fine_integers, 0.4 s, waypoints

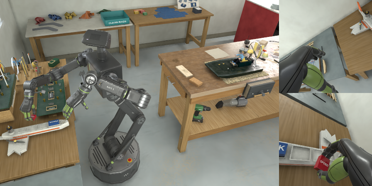R 576 -30 111, 1 0 -100, 61 79 1, 35, tips 15 20 124, 24 70 125, 6 70 125, -9 41 57, -21 40 53. L 341 380 387, 0 0 -100, -100 0 0, 96, tips 15 12 123, 21 -106 124, 4 -106 125, -13 -107 122, -28 -104 102. Base. Camera 504 1325 1231, -40 -67 -62, -86 51 1
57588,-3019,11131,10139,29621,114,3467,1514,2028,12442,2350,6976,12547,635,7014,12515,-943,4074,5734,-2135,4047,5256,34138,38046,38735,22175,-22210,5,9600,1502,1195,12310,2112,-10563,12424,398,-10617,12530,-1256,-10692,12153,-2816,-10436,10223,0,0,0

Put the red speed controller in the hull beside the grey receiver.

56823,-4088,12129,11775,29005,112,2021,1701,4181,11929,2251,5788,12257,568,6058,12228,-1043,4165,5654,-2134,4140,5069,34178,38163,38699,22178,-22208,-4,9600,1500,1195,12310,2112,-10563,12425,398,-10616,12531,-1257,-10692,12153,-2817,-10435,10223,0,-19,-1
